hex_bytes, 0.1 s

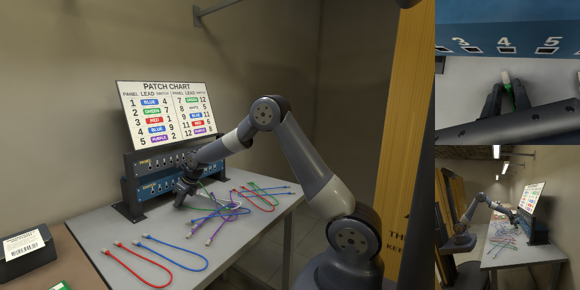R -177 433 834, -43 88 20, 41 0 91, 22. Base. Camera 1298, -1 22 97, 100 3 0

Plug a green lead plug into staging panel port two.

800800800800800800FEF800800800
